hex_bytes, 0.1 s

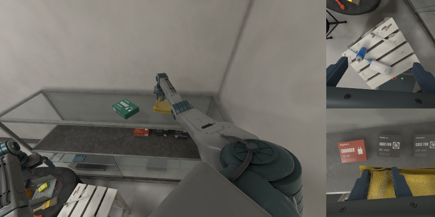R -23 563 836, -7 99 16, 99 8 -8, 36. L -624 626 252, 0 100 0, 75 0 67, 110. Camera 1617, 0 62 78, 100 0 0

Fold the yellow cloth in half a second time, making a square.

800800800800800800B32800800800800800800000
